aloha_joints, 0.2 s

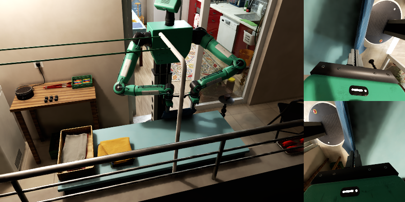R joints 33 30 -64 113 47 -101 -22, 415 -100 914, -8 -1 -100, 100 0 -8, 3. L joints 65 34 -102 113 64 -76 -7, 418 108 912, -7 1 -100, -100 2 7, 2. Torso joints 810. Base. Camera 1773 -547 2013, -79 19 -58, 23 97 1
[1.141, 0.597, -1.778, 1.971, 1.121, -1.334, -0.123, 0.02, 0.584, 0.518, -1.117, 1.969, 0.820, -1.770, -0.381, 0.03, 0.810, 0.000, 0.000, 0.000]

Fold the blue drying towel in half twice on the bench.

[1.142, 0.572, -1.752, 1.853, 1.263, -1.336, -0.248, 0.00, 0.614, 0.484, -1.090, 1.850, 0.916, -1.788, -0.442, 0.05, 0.810, 0.000, 0.000, 0.000]
